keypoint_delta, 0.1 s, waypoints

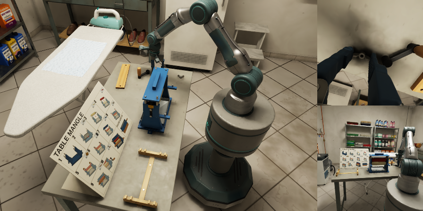R -11 899 1236, 0 100 0, -100 0 5, 44. Base. Camera 919, 1 71 71, 100 -2 0

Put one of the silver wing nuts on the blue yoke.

R503451491487501514503499493 B500500500
